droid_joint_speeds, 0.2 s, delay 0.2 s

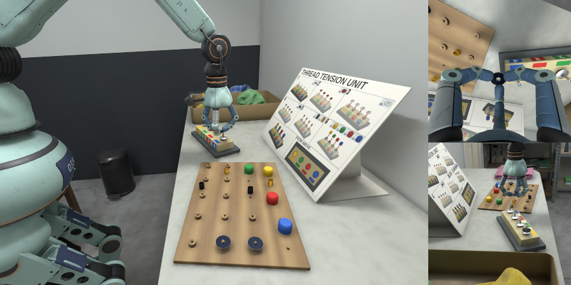R joints 12 39 93 2 41 -68, 513 -117 858, 0 -1 -100, 59 81 -1, 21, tips 0 -20 132, 15 8 132, -16 9 132. Torso joints 272. Camera 237 -686 1118, 37 83 -43, 90 -43 -5

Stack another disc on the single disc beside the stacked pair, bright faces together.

[-0.45, 0.09, -0.23, -0.08, 0.15, 0.40, 0.88, 0.000, -0.007, -0.001, 0.000, 0.000, 0.000, 0.000, 0.000, 0.000, 0.000]
